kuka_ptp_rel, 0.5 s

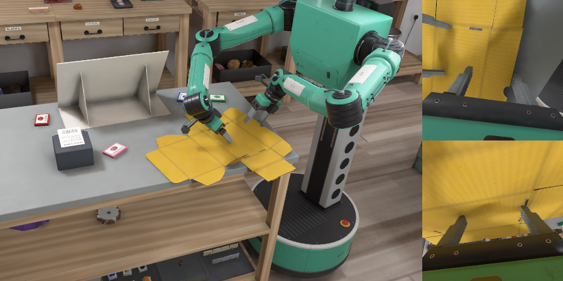R joints 77 12 -95 63 -69 102 -129, 566 -40 878, -61 -1 -79, 2 -100 0, 100. L joints 84 23 -107 129 47 -72 25, 422 -17 903, 35 -27 -90, -93 -4 -35, 72. Torso joints 652. Base. Camera 1503 1097 1823, -51 -65 -56, -81 58 7

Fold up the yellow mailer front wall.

R: PTP_REL {A1 0.03, A2 0.04, A3 0.01, A4 0.11, A5 0.01, A6 -0.01, A7 0.07}
R: GRIP(100.0)
L: PTP_REL {A1 2.89, A2 -3.26, A3 1.10, A4 -2.31, A5 6.57, A6 -4.82, A7 -1.68}
L: GRIP(69.6)
